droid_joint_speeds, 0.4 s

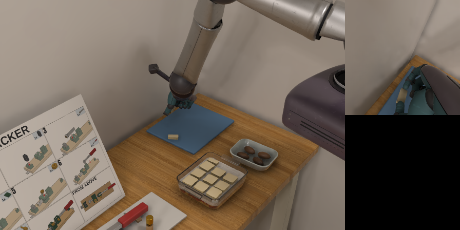R joints -23 80 -10 80 88 -26 1, 642 63 48, 32 15 -94, 43 -90 0, 15, tips 17 25 107, 17 67 108, 6 44 68, -10 41 61, -21 40 55. Torso joints 932. Camera -406 953 935, 63 -54 -55, -64 -77 3

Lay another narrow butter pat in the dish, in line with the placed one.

[0.15, -0.33, 0.20, 0.79, -1.71, -0.15, 1.01, 0.87, 0.000, 0.000, 0.000, 0.000, 0.000, 0.000, 0.000, 0.000, 0.000, 0.000, 0.000, 0.000, 0.000, 0.000, 0.000, 0.000]
